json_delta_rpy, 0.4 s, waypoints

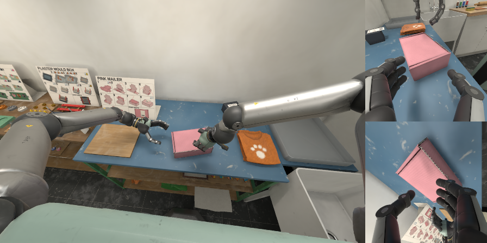R 503 -54 979, 43 22 -87, -85 42 -32, 45, tips 0 -33 145, 23 29 147, 0 29 147, -23 29 147. L 548 176 926, -14 -92 -38, -97 21 -15, 89, tips 0 56 145, 23 -51 146, 0 -51 146, -23 -50 146. Base. Head 6 49. Camera 135 9 1539, 65 7 -76, 10 -99 0

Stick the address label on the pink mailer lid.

{"right": {"position": {"x": 43.3, "y": -96.2, "z": 28.9}, "rotation": {"roll": 21.5, "pitch": 6.4, "yaw": -36.6}, "grip": 0.21, "thumb": {"thumb_x": 0.0, "thumb_y": 9.0, "thumb_z": -2.0}, "index": {"index_x": 0.0, "index_y": -5.4, "index_z": -0.5}, "middle": {"middle_x": 0.0, "middle_y": -5.7, "middle_z": -0.5}, "ring": {"ring_x": 0.0, "ring_y": -5.6, "ring_z": -0.5}}, "left": {"position": {"x": -19.4, "y": 24.0, "z": 29.7}, "rotation": {"roll": 25.7, "pitch": -33.3, "yaw": -21.8}, "grip": 0.49, "thumb": {"thumb_x": 0.0, "thumb_y": -11.7, "thumb_z": -0.2}, "index": {"index_x": 0.0, "index_y": 18.2, "index_z": 0.2}, "middle": {"middle_x": 0.0, "middle_y": 18.1, "middle_z": 0.3}, "ring": {"ring_x": 0.0, "ring_y": 18.9, "ring_z": 0.0}}, "base": {"forward": -0.1, "left": 0.0, "turn_left": 0.0}, "head": {"pan": 0.1, "tilt": 0.0}}
